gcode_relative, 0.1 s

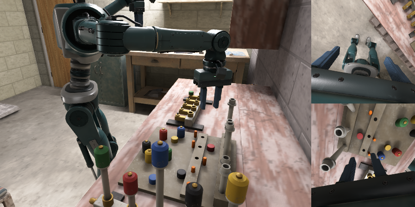R 430 -524 172, 0 0 -100, -100 4 0, 37. L 301 59 389, 0 0 -100, 0 -100 0, 110. Base. Camera 96 -1094 458, 23 89 -40, 97 -25 0

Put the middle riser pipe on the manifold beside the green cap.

T1 G91 G1 X10.0 Y-18.5 Z1.1 A-0.1 B0.1 C-0.4 S37.0
